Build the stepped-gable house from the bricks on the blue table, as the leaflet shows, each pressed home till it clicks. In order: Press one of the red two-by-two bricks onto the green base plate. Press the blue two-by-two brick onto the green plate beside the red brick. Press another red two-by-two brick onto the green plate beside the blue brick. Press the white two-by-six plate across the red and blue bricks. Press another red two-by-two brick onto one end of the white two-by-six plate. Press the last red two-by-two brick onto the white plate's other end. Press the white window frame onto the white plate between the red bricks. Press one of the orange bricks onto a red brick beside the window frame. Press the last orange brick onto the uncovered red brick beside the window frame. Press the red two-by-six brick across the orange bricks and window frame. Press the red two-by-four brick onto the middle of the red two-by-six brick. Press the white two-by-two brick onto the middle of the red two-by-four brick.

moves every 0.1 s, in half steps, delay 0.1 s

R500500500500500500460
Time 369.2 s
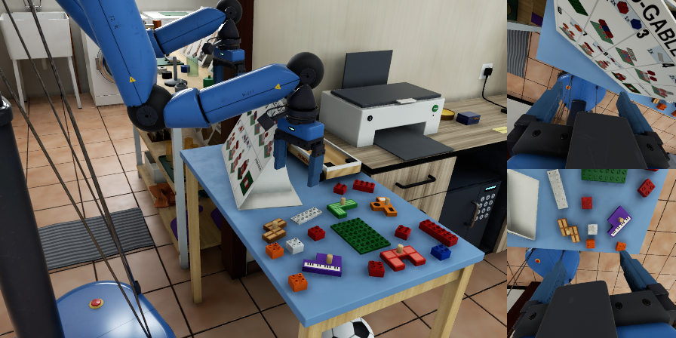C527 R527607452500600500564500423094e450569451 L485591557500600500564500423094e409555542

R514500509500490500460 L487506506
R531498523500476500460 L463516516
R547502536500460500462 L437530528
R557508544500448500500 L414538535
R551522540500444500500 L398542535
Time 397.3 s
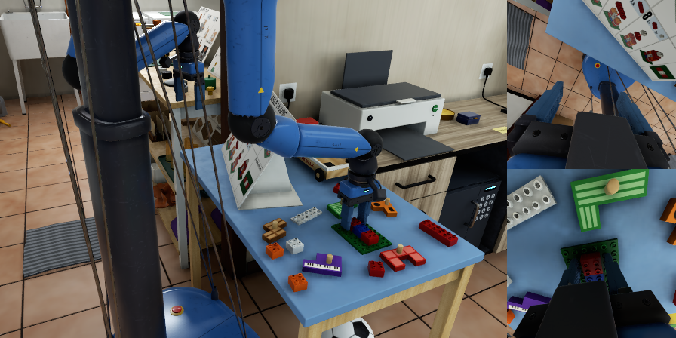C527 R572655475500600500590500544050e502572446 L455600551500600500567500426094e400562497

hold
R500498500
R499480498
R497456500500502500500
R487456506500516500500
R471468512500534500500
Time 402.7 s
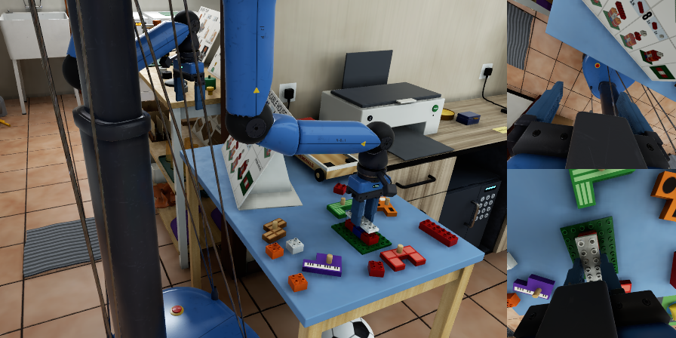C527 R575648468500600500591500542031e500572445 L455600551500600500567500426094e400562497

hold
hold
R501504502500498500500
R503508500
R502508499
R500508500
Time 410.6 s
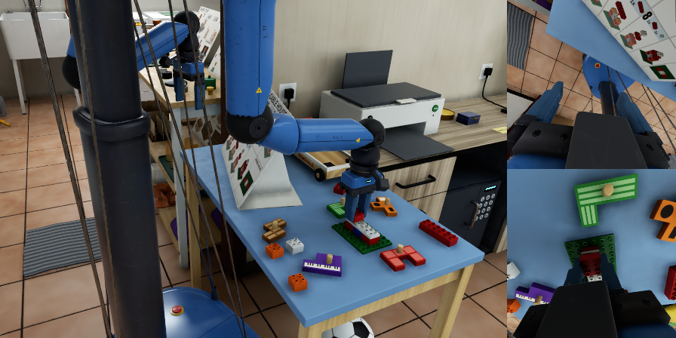C527 R572649475500600499589500545031e500572445 L455600551500600500567500426094e400562497

R499516498
R500516500
hold
R499514498
R499508498
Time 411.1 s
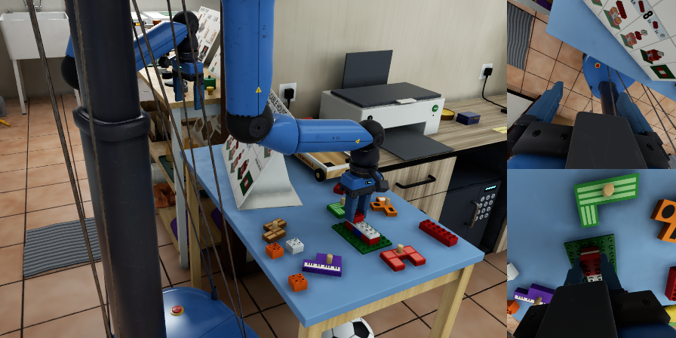C527 R572649475501600499589500545031e501572445 L455600551500600500567500426094e400562497

R499502498
hold
hold
hold
R500500500
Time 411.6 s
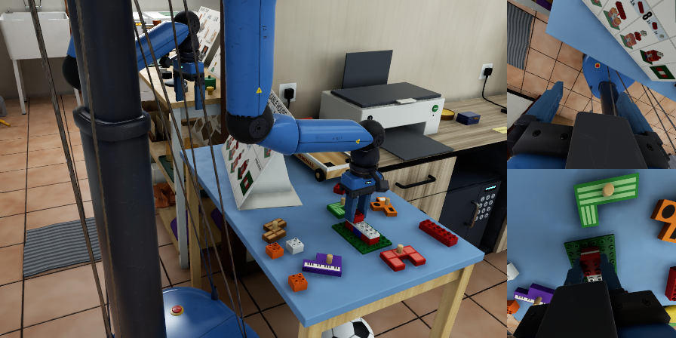C527 R572649475500600499589500545031e500572445 L455600551500600500567500426094e400562497

hold
hold
hold
R500500500500500500521
hold
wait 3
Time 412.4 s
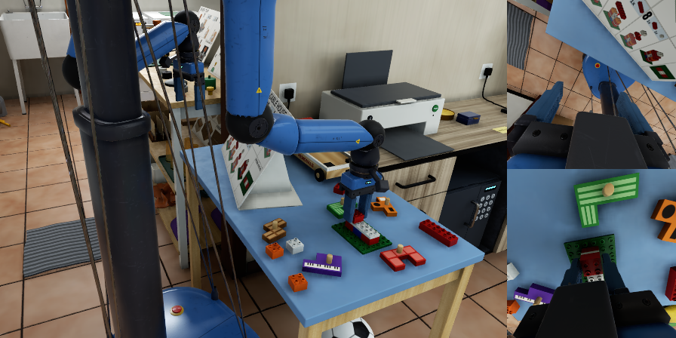C527 R572649475500600499589500545045e500572445 L455600551500600500567500426094e400562497

hold
R500490500
R500468500
R499456508500504500500
R498462528500516500500
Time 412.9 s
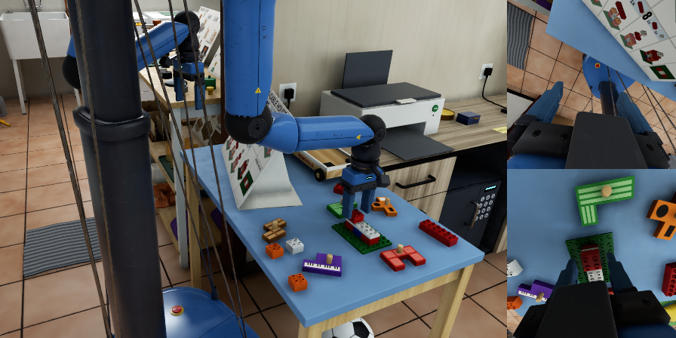C527 R572645475501600499590500544052e500572445 L455600551500600500567500426094e400562497

R501474552500530500500
R503486580500544500500
R500494595501554502500
R502498597501558502500
R502500594501558502500
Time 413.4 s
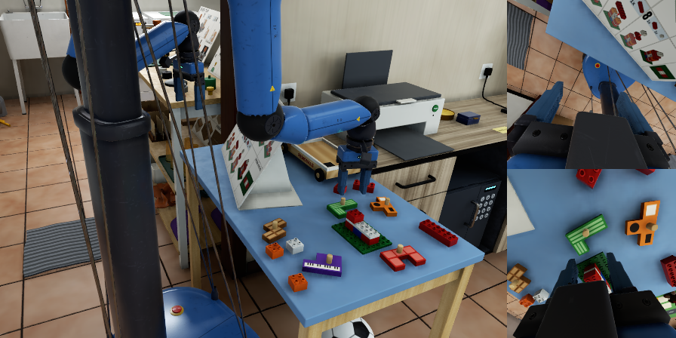C527 R572640495500600499600500508052e506572449 L455600551500600500567500426094e400562497

R501502592500558500500
R501506589502556499500
R501512584503552500500
R501522571503544500500
R501530552500536500500
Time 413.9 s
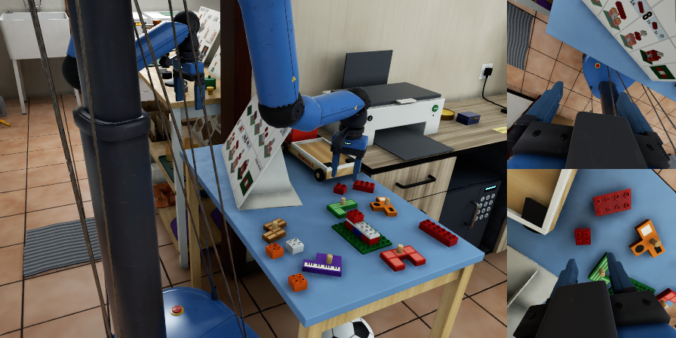C527 R573642519500600499590500456052e517569462 L455600551500600500567500426094e400562497

R499534533500526500500
R500534516503514500500
R500526503
R500510500
R500502500500500500500
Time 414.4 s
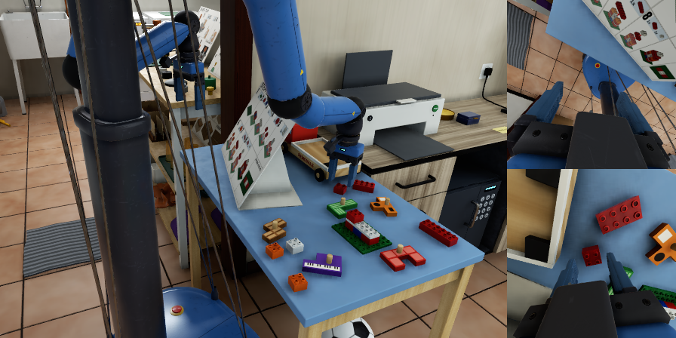C527 R573651526500600500582500442052e522567469 L455600551500600500567500426094e400562497

hold
hold
R502514499500494500500
R500526497500490500500
R502526499500492500500
R502522499500496500460
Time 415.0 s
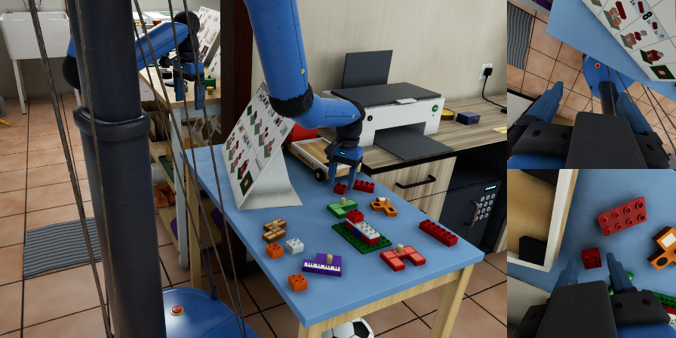C527 R573654525500600500584500445052e523566470 L455600551500600500567500426094e400562497

R500516500500500500460
R500508500500500500460
R500502500502500499460
R500500500502500499467
hold
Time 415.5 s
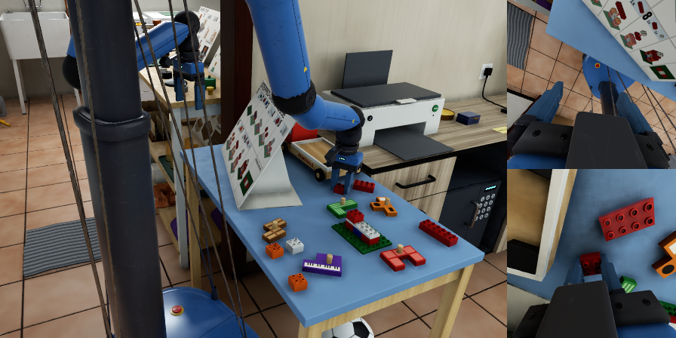C527 R573657525500600500585500447031e525565471 L455600551500600500567500426094e400562497

hold
hold
hold
R499478498500498500500
R500454494500492500500
R503440479500482500500
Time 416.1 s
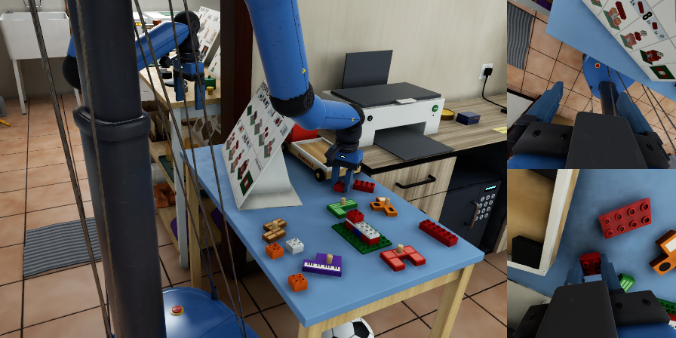C527 R573654525500600500585500448031e524566470 L455600551500600500567500426094e400562497

R503436460500474500500
R504446438498466501500
R508460418498462501500
R511472403500456500500
R512482392499452498500
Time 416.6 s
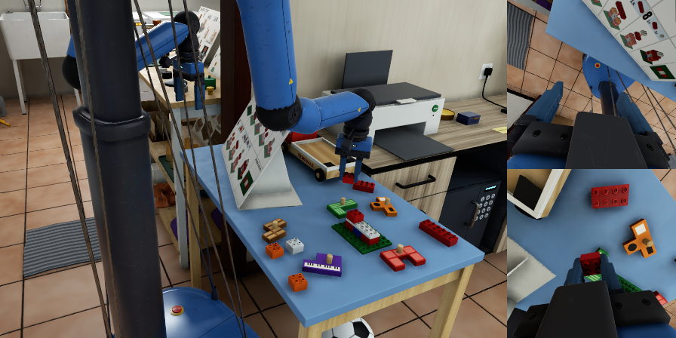C527 R575640509500600501597500476030e516570459 L455600551500600500567500426094e400562497

R511492387497450500500
R509498389497450500500
R510500396499454498500
R509502404500460500500
R509504416498466501500
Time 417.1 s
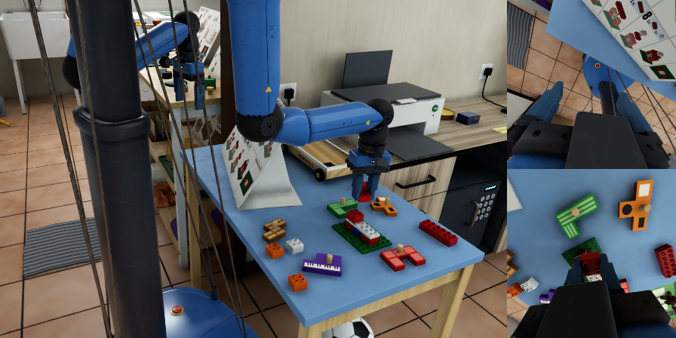C527 R578638480500600501598500520030e505572448 L455600551500600500567500426094e400562497

R507506425497470500500
R506508437499476498500
R505510448499482498500
R502516466499488498500
R501518483500492500500
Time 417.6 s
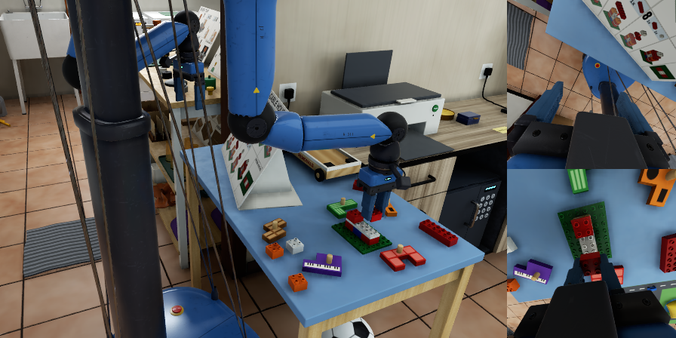C527 R579640462500600501590500543030e501572446 L455600551500600500567500426094e400562497

R502512493
hold
hold
hold
R500510500
R500522500
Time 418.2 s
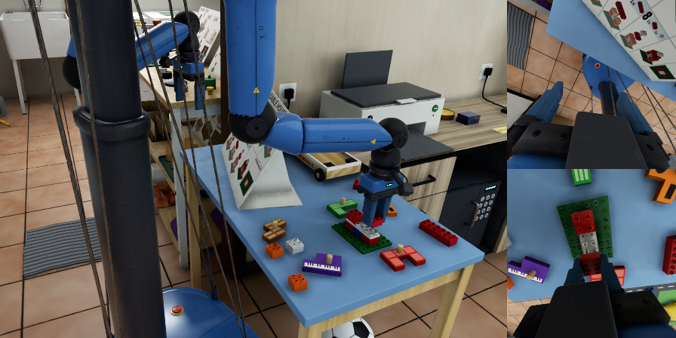C527 R579643461500600501589500545030e502572446 L455600551500600500567500426094e400562497

R502520499
R502514499
R500510500
R500506500
R500504500
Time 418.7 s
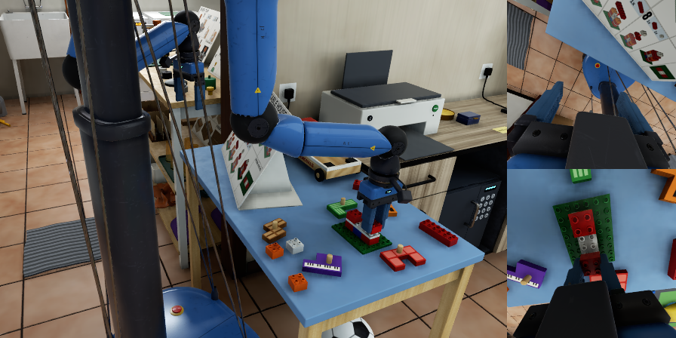C527 R580647461500600501589500545030e503572446 L455600551500600500567500426094e400562497

hold
R500504500
R500508500
R500510500
R500514500
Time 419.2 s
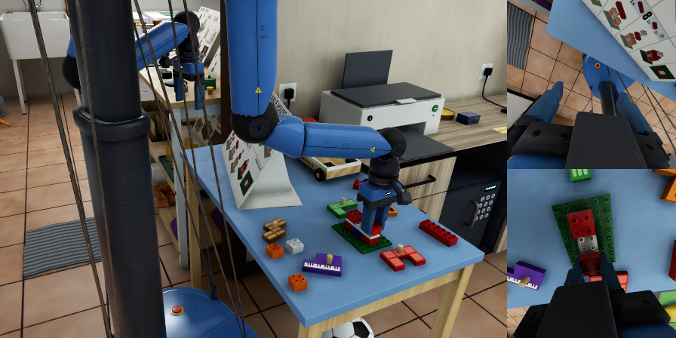C527 R580648461500600501589500545030e503572446 L455600551500600500567500426094e400562497

R500518500
R500522500
hold
hold
R498516501
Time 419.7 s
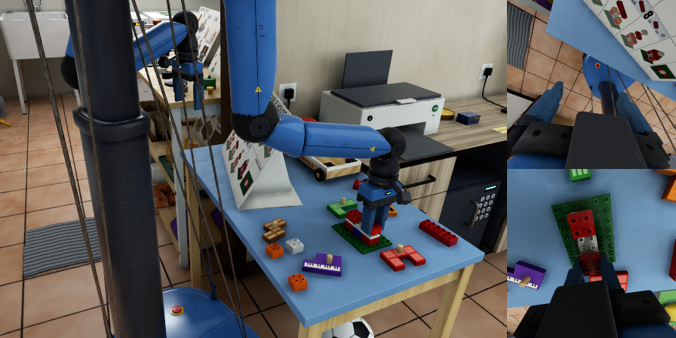C527 R580648461500600500590500545030e504572446 L454600551500600500567500426094e400562497

R497510500
hold
hold
hold
R500500500
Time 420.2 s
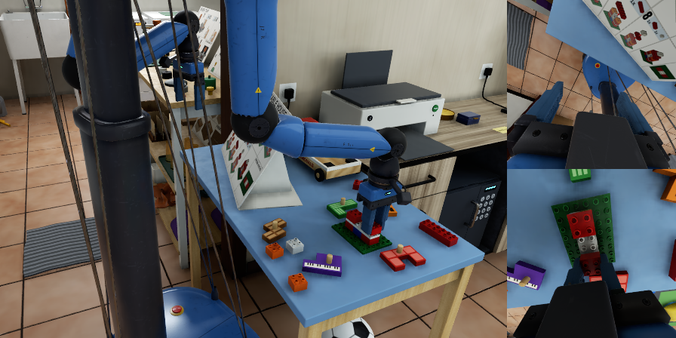C527 R580648461500600500589500545030e503572446 L455600551500600500567500426094e400562497

R500494500
R500492500
hold
hold
hold
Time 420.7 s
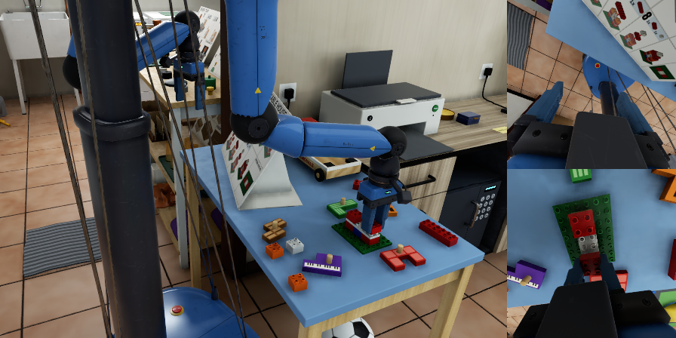C527 R579647461500600501589500545030e503572446 L455600551500600500567500426094e400562497

hold
R502502499
R502504499
R500506500
R500508500
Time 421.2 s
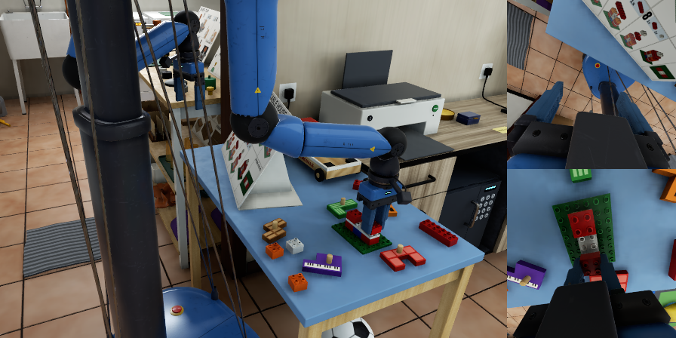C527 R580648461500600501589500545030e503572446 L455600551500600500567500426094e400562497

R500510500
R500512500
R500516500
R500516500
hold
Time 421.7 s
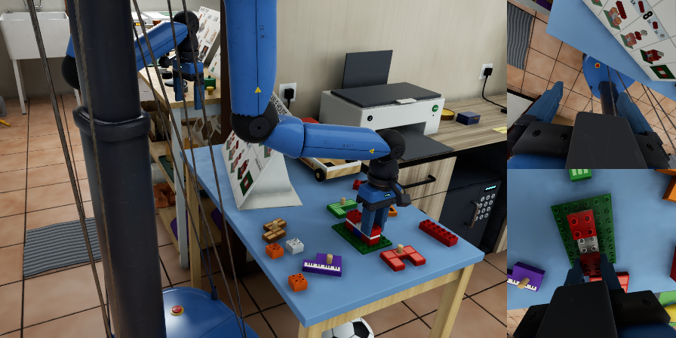C527 R580649461500600501589500545030e503572446 L455600551500600500567500426094e400562497

hold
R500508500
R500502500
R500500500
hold
hold
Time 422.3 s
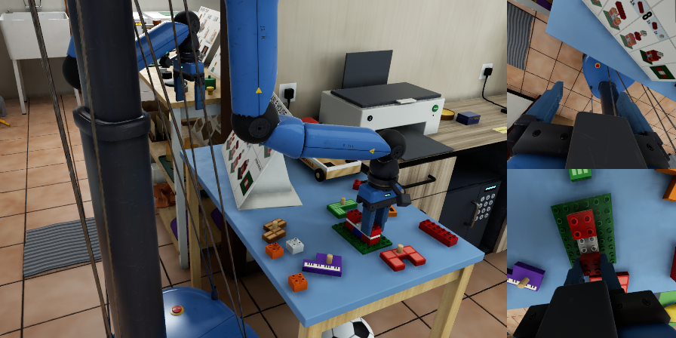C527 R580649461500600500589500545030e503572446 L455600551500600500567500426094e400562497

R498500501500500500522
hold
R500500500
hold
hold
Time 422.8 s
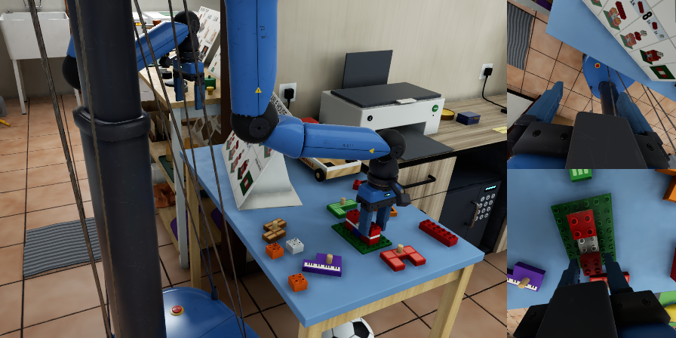C527 R579649461500600500589500545051e503572446 L455600551500600500567500426094e400562497

hold
R500496500
R500478500
R500454500503500500500
R501430502504498502500
R501414502505498503500
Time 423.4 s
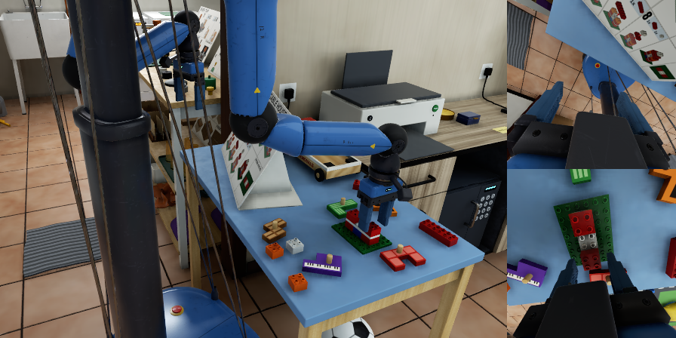C527 R580644461500600501589499545052e502572446 L455600551500600500567500426094e400562497

R505408503505498503500
R510412505507498505500
R517422507505498506500
R525436510504498505500
R533462514
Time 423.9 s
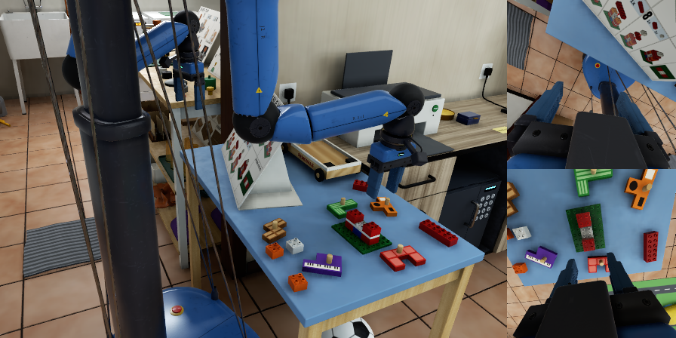C527 R582620462497600507589500547052e505572446 L455600551500600500567500426094e400562497

R537484513503500503500
R536494511
R529498509
R515500505
hold
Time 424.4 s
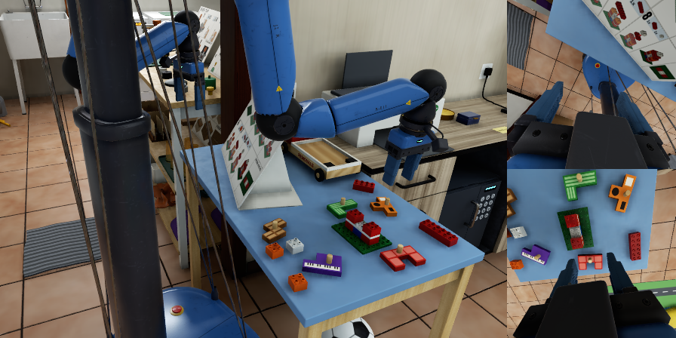C527 R591615465495600509588500547052e516571448 L455600551500600500567500426094e400562497

R498500501502500499500
hold
B500500501
B501501506
B502503516
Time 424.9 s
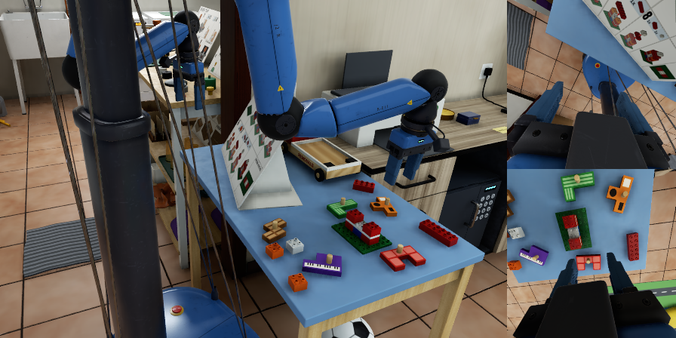C527 R591615465495599509588500547052e516571448 L455600551500600500567500426094e400562497

B503506528
R498498501 B504508539
B504510549
B505511558
B506513565
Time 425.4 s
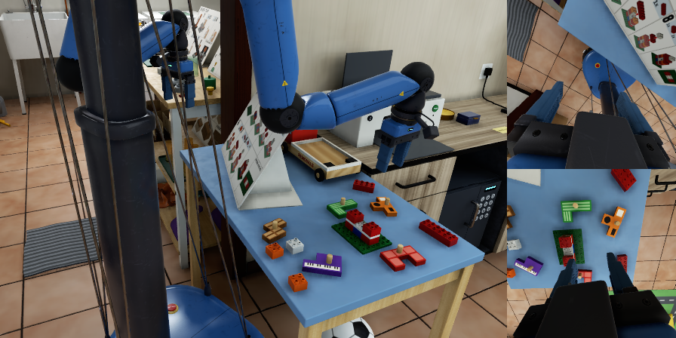C527 R590615486494599509582500557052e518571460 L444600555500600500576500435094e396562494

B506514570
B506514573
B507514575
B507515575
B506514572
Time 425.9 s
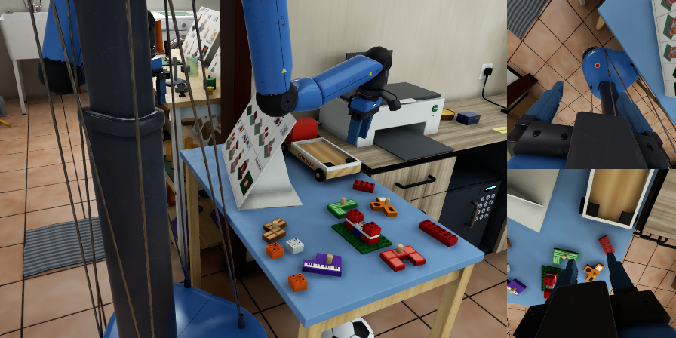C527 R578615531492599507563500577052e516571487 L419600558500600500590500457094e389562487

B506513568
B506512562
B505511554
B504509545
B503507535
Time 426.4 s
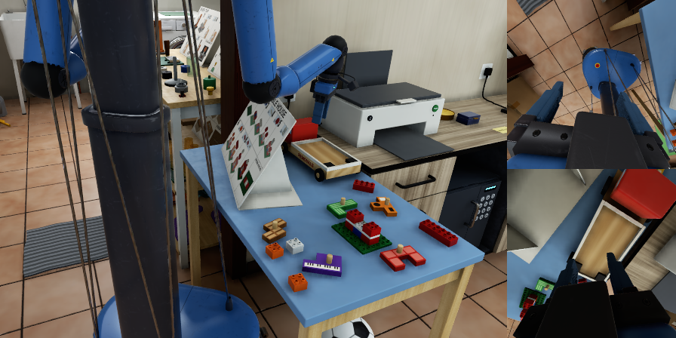C527 R556615569491599504542500591052e507571510 L396600555500600500598500481094e385562478

B502504524
B501502512
hold
hold
hold
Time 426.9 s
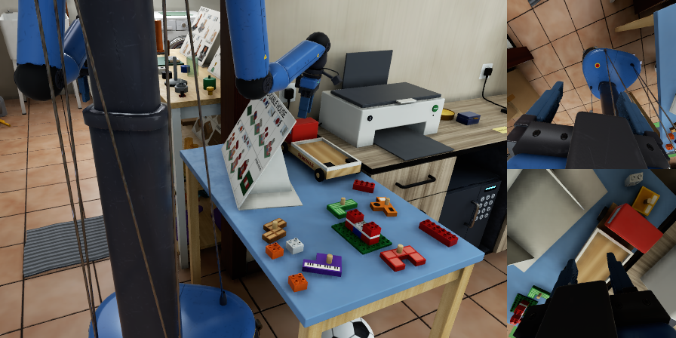C527 R548615579491599504534500594052e503571516 L389600552500600500599500489094e384562475

hold
hold
R487500522500498500500
R476500545
R464498568501496502500
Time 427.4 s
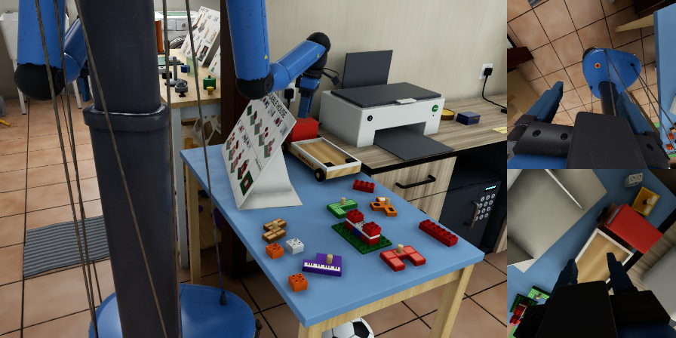C527 R547615581490599504534500594052e504571517 L389600552500600500599500489094e384562475

R454498588501494504500
R446500597501492504500
R443504600501492504500
R448516596501492504500
R453532586503492503500
